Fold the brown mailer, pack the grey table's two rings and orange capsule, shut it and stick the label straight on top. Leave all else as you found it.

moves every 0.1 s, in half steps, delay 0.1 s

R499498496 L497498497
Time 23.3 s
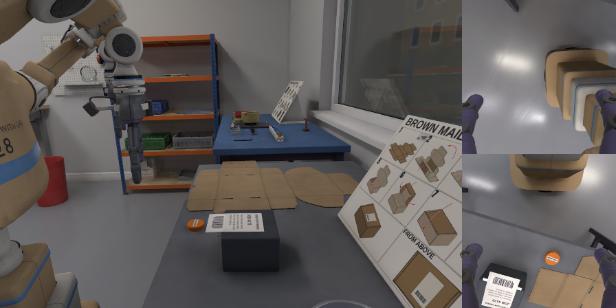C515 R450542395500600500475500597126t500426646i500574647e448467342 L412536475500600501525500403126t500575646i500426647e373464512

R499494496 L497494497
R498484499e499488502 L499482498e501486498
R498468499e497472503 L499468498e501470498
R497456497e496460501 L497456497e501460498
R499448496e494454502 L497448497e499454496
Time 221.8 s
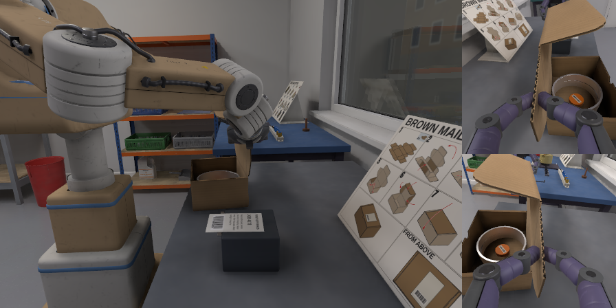C515 R510538430506541591600493496000t500495645i500508646e457497339 L501538506527540413404508474000t500505645i500492646e429491582

R458500500509538502500 L461498488492460500500
R461500503509540502500 L465500487491460498500
R465502508511540501500 L468500484489460497500
R466502512515540500500 L469500480487462498500
R465502515515538500500e447540497 L470502475484462496500
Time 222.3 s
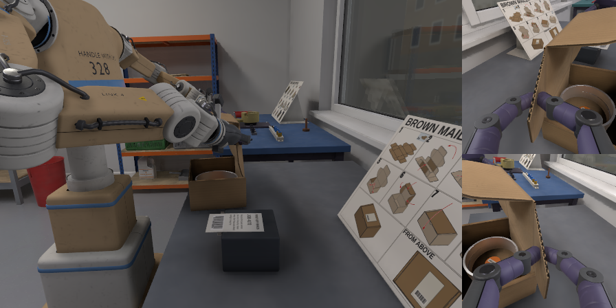C515 R502539430538534586592495461000t500496644i500509646e439507329 L493539504556534425419505441000t500504645i500491646e412491587

R464502519515538500500e450546508 L471502473484462496500
R469502522515538502500 L475500472485462498500
R474500524518538503500 L481500470485460498500
R478500525518538503500 L485500469484460501500
R478500525516540504500 L487500469484460501500
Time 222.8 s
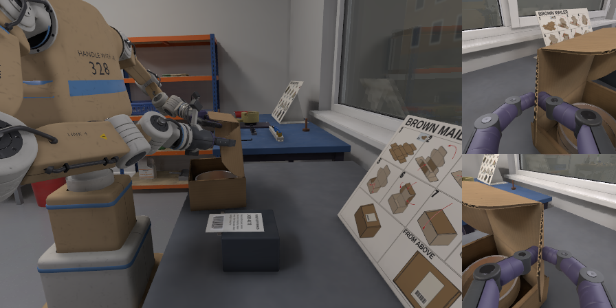C515 R496539434566525571573504432000t500495644i500508645e426519332 L488539500580525446445497417000t500504645i500491646e405502584

R483500526515540502500 L488500468485462498500
R486500529515540502500 L493502469484460496500
R488500529515540500500 L495502468484460496500e466602385
R485502527515536500500 L493504471487464498500e465584381
R478510517509522495500 L483512478494480493500e467546424
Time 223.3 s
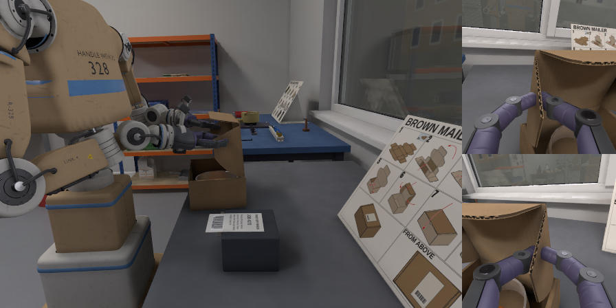C515 R493540440587518547544516412000t500494645i500508645e408538356 L487539493595518474477484404000t500505646i500491646e397528563

R469520507501504489500 L473520485501494489500e472514475
R467524501498496486500 L468524491507504488500
R467526501496494487500 L468526491507506488500
R467532501494492487500 L471532492509508487500
R471536500494490487500 L472536491511508488500
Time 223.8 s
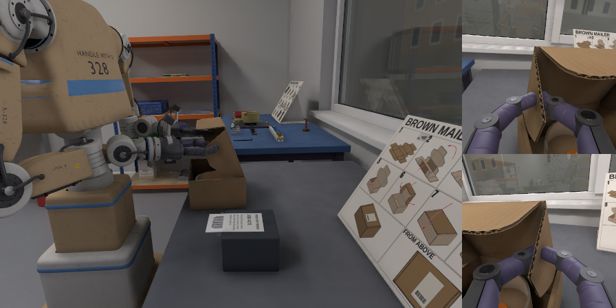C515 R486545440590509543542511410000t500494645i500508645e399540361 L480545491597509478479488403000t500505646i500491646e390532555

R471540500494490487500 L473540493511510488500
R473542502492492486500 L475540493511510488500
R480542502490492486500e504498493 L479540494511508488500
R484542501490492486500 L484542494513506488500
R485542500490494486500 L486540496514506490500
